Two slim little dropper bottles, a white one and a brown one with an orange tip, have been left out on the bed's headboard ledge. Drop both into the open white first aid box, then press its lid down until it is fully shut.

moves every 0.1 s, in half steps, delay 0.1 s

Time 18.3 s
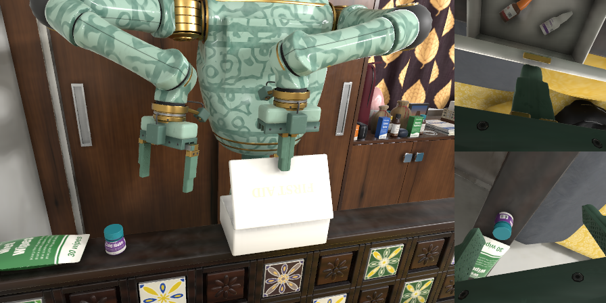C520 R470568388491599486584500446110e413484419 L530561392500600499597500522000e595490420

L488544554
L490548547
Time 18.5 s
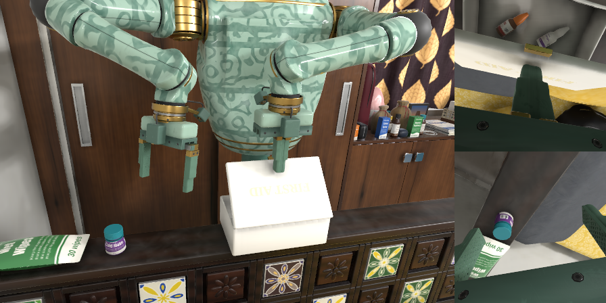C520 R470568388491599485584500446110e413484419 L529565398500600499597500522000e596493420

L491552540
L493550530
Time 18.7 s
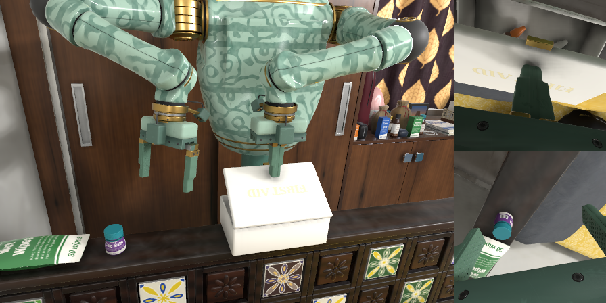C520 R470568388491599485584500446110e413484419 L528571403500600500597500522000e596496421

L496548521
L497542514
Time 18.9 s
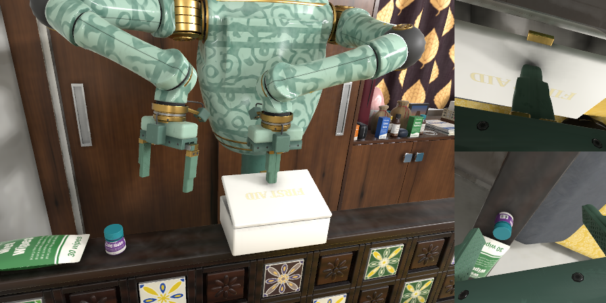C520 R470568388491599485584500446110e413484419 L527576405500600500597500522000e595500421

L498536510
L500526506
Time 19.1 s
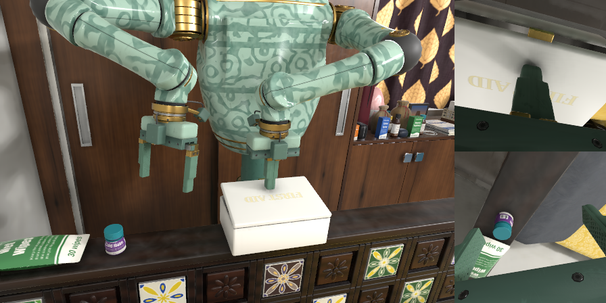C520 R470568388491599485584500446110e413484419 L527580407500600500597500522000e595503422

L500520503
L501512501
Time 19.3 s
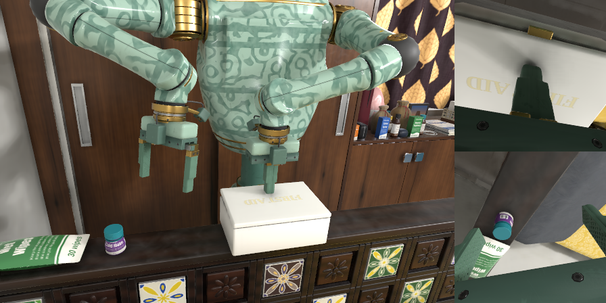C520 R470568388491599485584500446110e413484419 L527583407500600500597500522000e594505422

hold
L500500500
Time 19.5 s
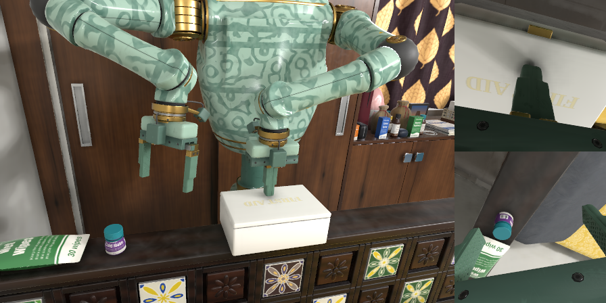C520 R470568388491599485584500446110e413484419 L527584407500600500597500522000e594506422

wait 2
L501502501
L501506501
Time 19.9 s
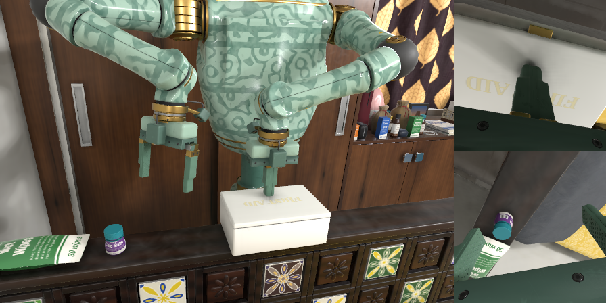C520 R470568388491599485584500446110e413484419 L527584407500600500597500522000e594506422

L501510501
L500500500
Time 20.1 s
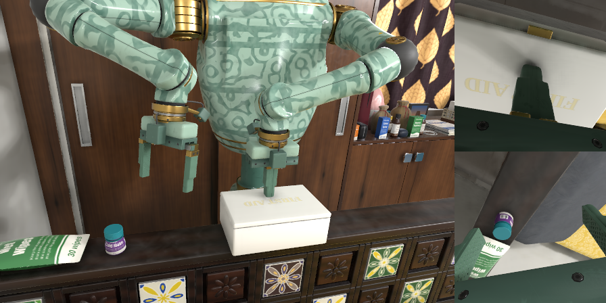C520 R470568388491599485584500446110e413484419 L527585407500600500597500522000e594506422

hold
hold
hold
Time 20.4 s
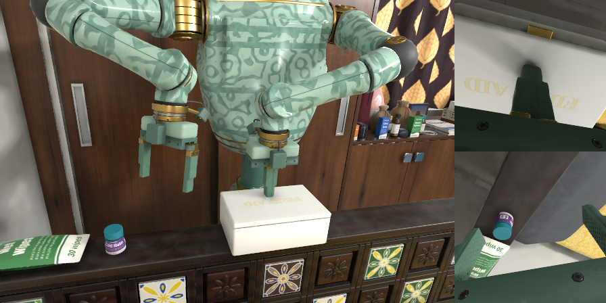C520 R470568388491599485584500446110e413484418 L527585407500600500597500522000e594506422

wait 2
L500494500500500500540
L500470503500500500540
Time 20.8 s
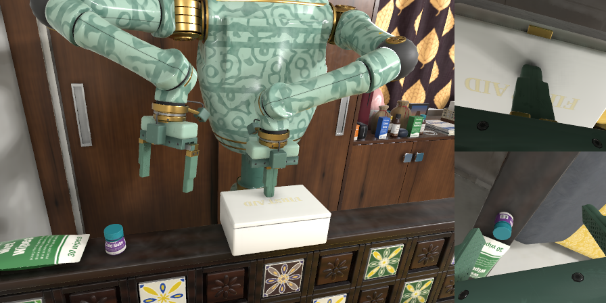C520 R470568388491599485584500446110e413484419 L527585407500600500597500522000e594506422

L499440507500500500540
L497422514500500500540
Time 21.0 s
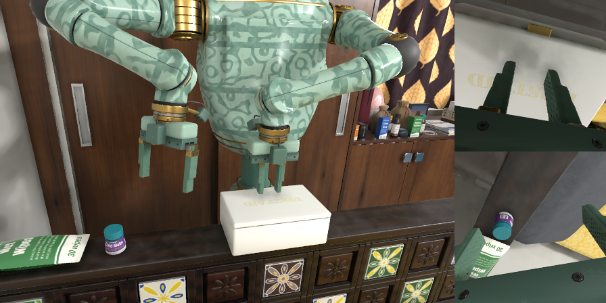C520 R470568388491599486584500446110e413484419 L527581407500600500597500522043e594504422

L496418521500500500540
L494426525500500500538
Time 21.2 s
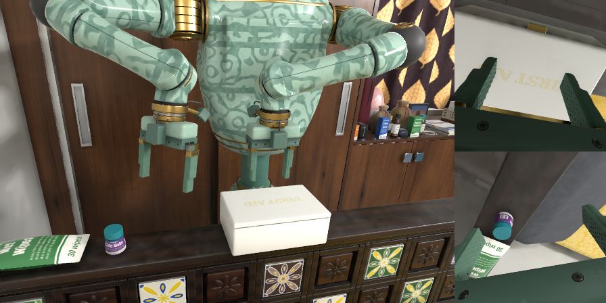C520 R470568388491599485584500446110e413484419 L526572409500600499597500522083e595499421

L493434527
L494446528
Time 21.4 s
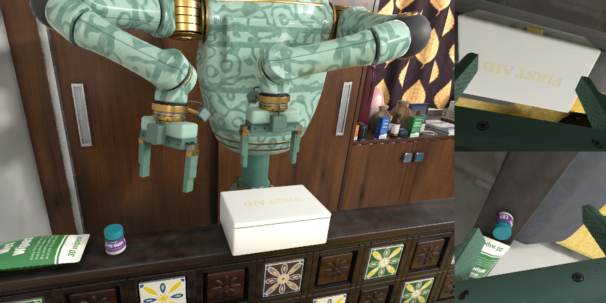C520 R470568388491599485584500446110e413484419 L526565412500600499597500522110e596494420

L494458525e499484499
L497476517e500496500
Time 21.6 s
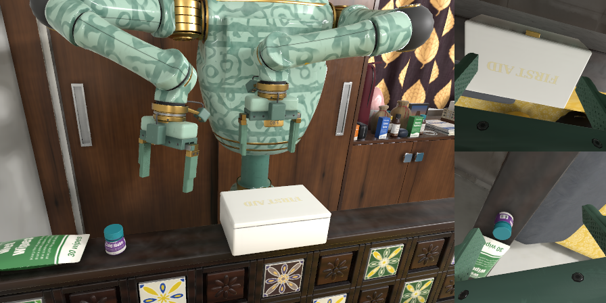C520 R470568388491599485584500446110e413484419 L525559414500600499597500522110e596490420

hold
hold
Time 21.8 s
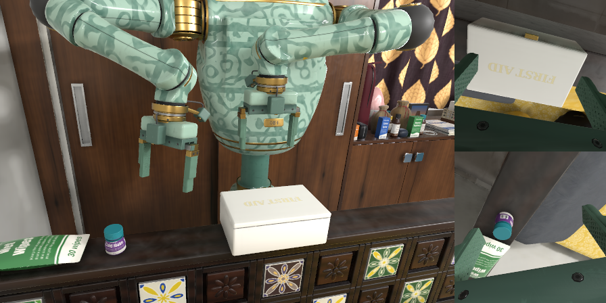C520 R470568388491599485584500446110e413484419 L525557416500600499597500522110e596490420

hold
hold
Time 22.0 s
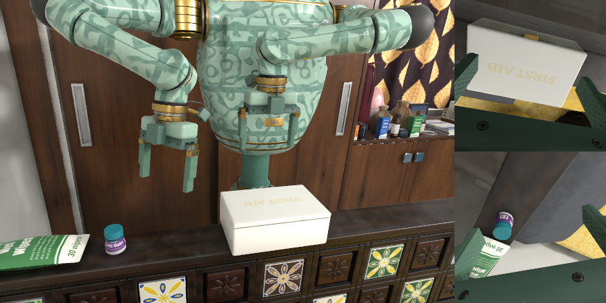C520 R470568388491599485584500446110e413484418 L525557416500600499597500522110e596490420

hold
hold
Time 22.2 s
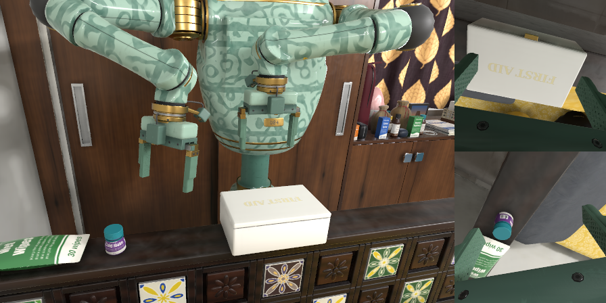C520 R470568388491599485584500446110e413484418 L525557416500600500597500522110e596490420

hold
hold
